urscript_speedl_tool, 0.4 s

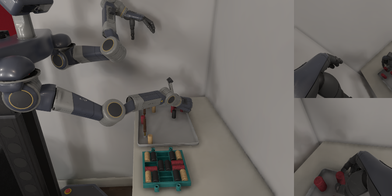R 192 571 1020, -3 75 66, 100 0 4, 16, tips 15 25 125, 15 69 126, 6 43 74, -10 40 66, -21 39 60. L -27 184 1132, 31 95 10, -95 30 8, 96, tips 15 12 123, 21 -106 124, 4 -106 125, -13 -107 122, -28 -104 102. Base. Camera 1471, -1 45 89, 100 2 0

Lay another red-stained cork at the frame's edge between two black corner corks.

speedl(in_tool([-0.011, 0.001, 0.010, 0.00, 0.00, 0.00]), a=5) # right
rq_move(240) # right
set_thumb([0.000, 0.018, 0.000]) # right
set_index([0.003, -0.023, 0.000]) # right
set_middle([0.000, 0.000, 0.000]) # right
set_ring([0.000, 0.000, 0.000]) # right
set_little([0.000, 0.000, 0.000]) # right
speedl(in_tool([0.000, 0.000, 0.000, 0.00, 0.00, 0.00]), a=5) # left
rq_move(0) # left
set_thumb([0.000, 0.000, 0.000]) # left
set_index([0.000, 0.000, 0.000]) # left
set_middle([0.000, 0.000, 0.000]) # left
set_ring([0.000, 0.000, 0.000]) # left
set_little([0.000, 0.000, 0.000]) # left
set_base([0.000, 0.000, 0.000])
